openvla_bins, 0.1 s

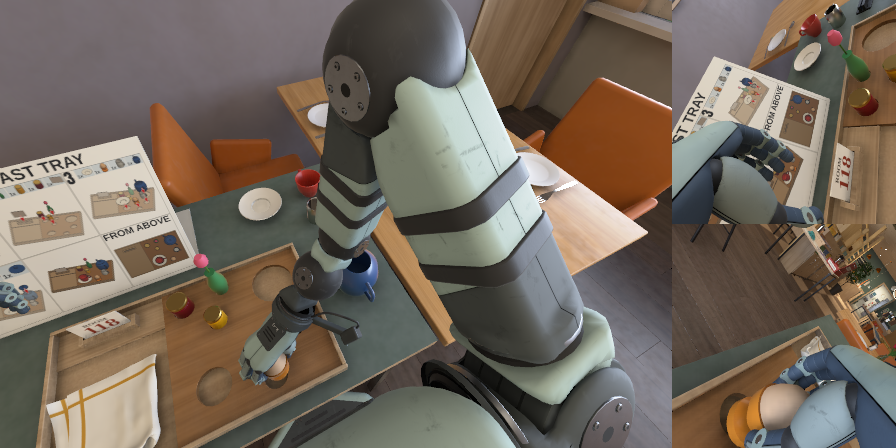R -106 238 483, -9 65 75, -75 45 -48, 39, tips 13 11 105, 17 61 105, 3 63 105, -11 56 102. L -465 143 394, 0 59 81, -24 78 -57, 46, tips 13 -10 104, 18 -68 106, 4 -69 105, -11 -69 102. Base. Head -26 53. Camera 603, 0 -60 -80

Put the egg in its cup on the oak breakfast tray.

128 129 128 128 128 128 76 128 128 128 128 128 128 128 128 128 128 128 128 128 128 128 128 128 128 145 128 128 128 128 128 128 128 128 128 128 128 128 128 128 128 128 128
